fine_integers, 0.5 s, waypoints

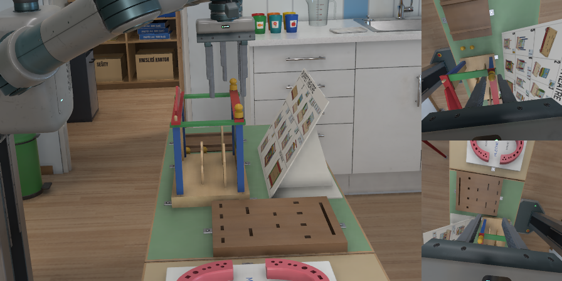R 550 -223 308, 0 0 -100, -100 0 0, 60. L 581 192 249, 0 -16 -99, 100 0 0, 34. Base. Camera 501 -1658 660, 0 95 -31, 100 -2 -4
55008,-22271,30758,-22158,22221,-38,5972,58089,19214,24924,21389,21346,-1759,3404,0,0,0

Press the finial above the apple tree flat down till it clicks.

55012,-22345,30732,-22154,22216,-29,5972,58119,19254,26229,22263,22214,42,3403,-9,-11,4
